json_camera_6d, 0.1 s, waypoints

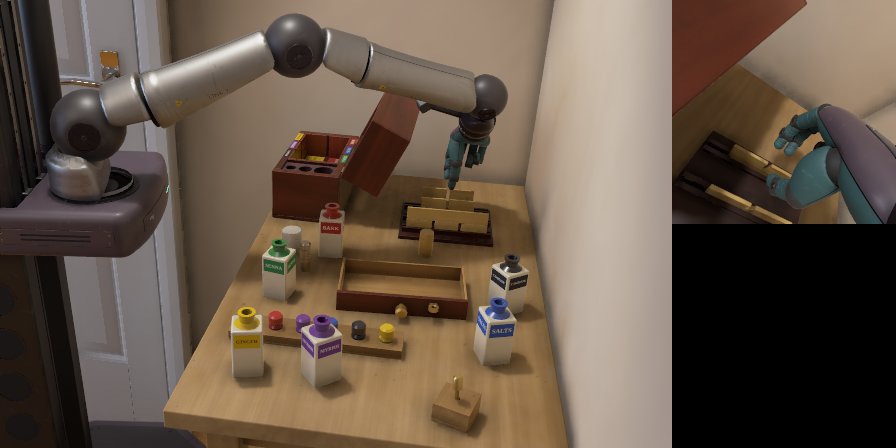R 232 -92 1488, -13 88 46, 13 -44 89, 30, tips 15 25 124, 24 69 125, 6 69 125, -10 40 66, -21 39 59. Base. Camera 667, 3 -89 -45
{"arm": {"position": [0.232, -0.092, 1.488], "rotation": [-0.982, -0.180, 0.058, 0.134, -0.443, 0.886], "gripper": 0.030, "thumb": [0.015, 0.025, 0.124], "index": [0.024, 0.069, 0.125], "middle": [0.006, 0.069, 0.125], "ring": [-0.010, 0.040, 0.066], "little": [-0.021, 0.039, 0.059]}, "base": [0.000, 0.000, 0.000]}

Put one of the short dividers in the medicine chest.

{"arm": {"position": [0.231, -0.088, 1.489], "rotation": [-0.982, -0.179, 0.068, 0.142, -0.439, 0.887], "gripper": 0.030, "thumb": [0.015, 0.025, 0.124], "index": [0.024, 0.069, 0.125], "middle": [0.006, 0.069, 0.125], "ring": [-0.010, 0.041, 0.065], "little": [-0.021, 0.039, 0.059]}, "base": [0.000, 0.000, 0.001]}
